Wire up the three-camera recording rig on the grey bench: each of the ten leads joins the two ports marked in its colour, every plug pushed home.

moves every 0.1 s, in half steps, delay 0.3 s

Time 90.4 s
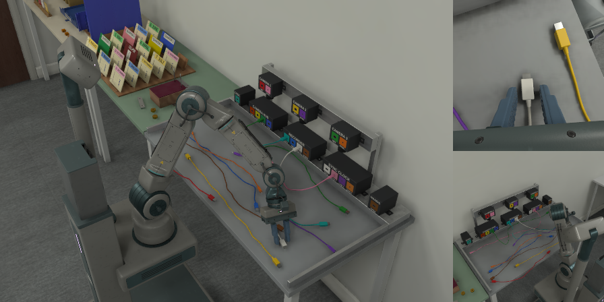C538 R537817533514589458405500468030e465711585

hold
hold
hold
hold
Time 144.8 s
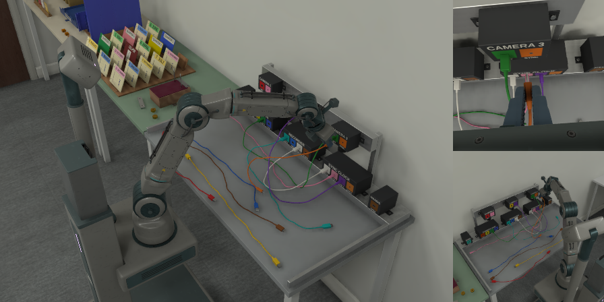C538 R580760594544585530555500417009e466708569

hold
R500500502
hold
hold
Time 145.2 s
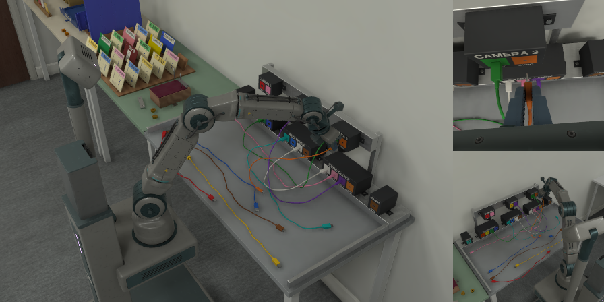C538 R584763595545584529555500416009e470711569

hold
R504500504
R509500507502500500500
R511500509
R513500509
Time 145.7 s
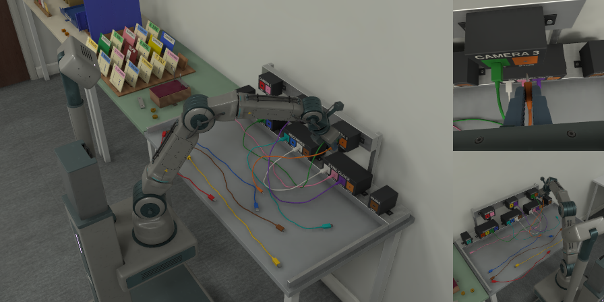C538 R584763595545584529555500416009e470711569

R513498509
R513500509
R515500509
R515502511
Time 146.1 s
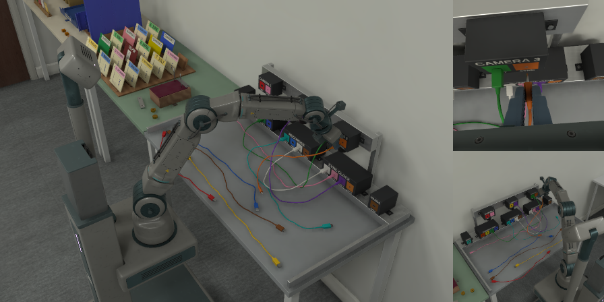C538 R586763596545584530555501416009e472712570

R515502511
R517502510
R515502509
R513502507502502498500
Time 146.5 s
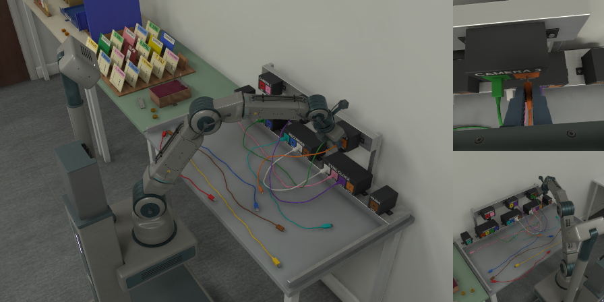C538 R588763598545584530555501416009e475714571

hold
hold
R521504512
R528508517
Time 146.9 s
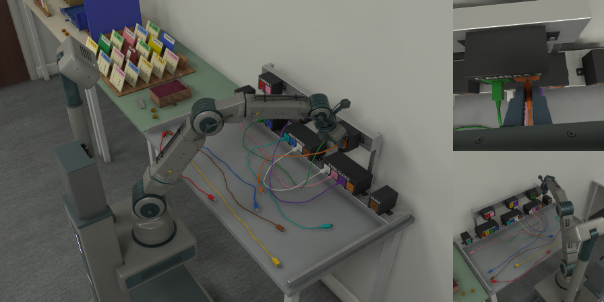C538 R589763598544585530555501416009e477715571

R528508517
R519508512
R511504507
R502502502
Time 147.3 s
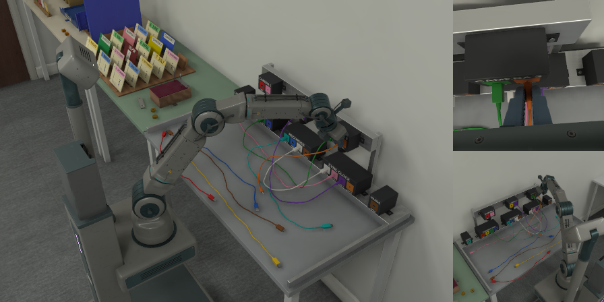C538 R589762599543585530554501416009e478716572

R502502500
hold
hold
R502502500500500500511
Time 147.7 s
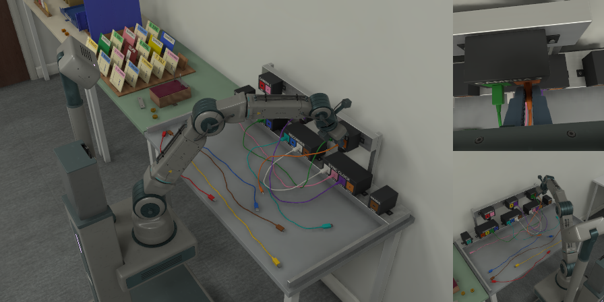C538 R590763599544585530554501416009e477715572

hold
hold
hold
R498494498
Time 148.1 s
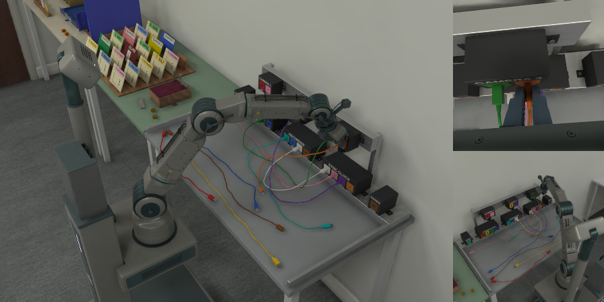C538 R590763599545584530554501416018e477715572

R496490496
R489478491
R479466486
R466460485500504500497
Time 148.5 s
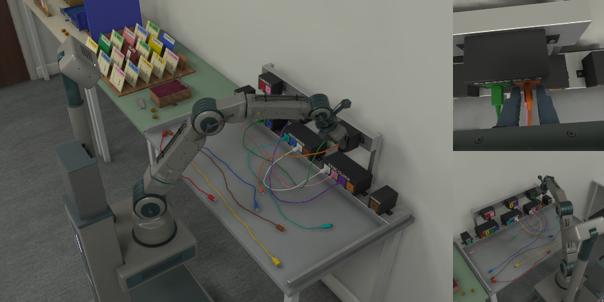C538 R590763599545584530554501416020e477715571

R455464488500512500497
R449478495500522500500
R446496499500532500500
R446510505500536500500
